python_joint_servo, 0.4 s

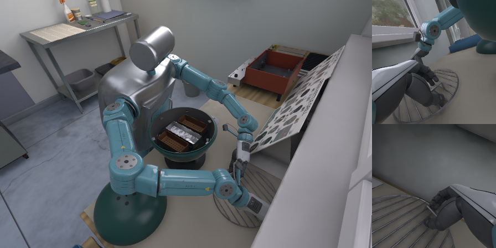R joints 119 51 -111 80 71 -37 67, 744 -317 815, 19 30 -94, 95 -30 10, 33, tips 15 23 124, 23 71 125, 7 71 125. L joints 93 -6 -73 47 113 -43 -31, 616 -203 816, -19 -50 -84, -41 82 -39, 33, tips 15 -23 124, 24 -71 125, 6 -71 125. Torso joints 114. Base. Camera 642 -647 1492, -32 65 -68, 92 40 -5
right.servo_j([2.082, 0.882, -1.943, 1.393, 1.242, -0.645, 1.162])
right.gripper.move(0.033)
right.move_thumb(0.015, 0.023, 0.124)
right.move_index(0.023, 0.071, 0.125)
right.move_middle(0.007, 0.071, 0.125)
left.servo_j([1.629, -0.105, -1.278, 0.822, 1.970, -0.751, -0.534])
left.gripper.move(0.033)
left.move_thumb(0.015, -0.023, 0.124)
left.move_index(0.024, -0.071, 0.125)
left.move_middle(0.006, -0.071, 0.125)
torso.move(0.114)
base.move(0.000, 0.000, 0.000)

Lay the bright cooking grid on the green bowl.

right.servo_j([2.080, 0.882, -1.943, 1.393, 1.239, -0.643, 1.163])
right.gripper.move(0.025)
right.move_thumb(0.016, 0.028, 0.124)
right.move_index(0.023, 0.066, 0.125)
right.move_middle(0.006, 0.067, 0.125)
left.gripper.move(0.026)
left.move_thumb(0.015, -0.028, 0.124)
left.move_index(0.024, -0.066, 0.125)
left.move_middle(0.006, -0.066, 0.125)
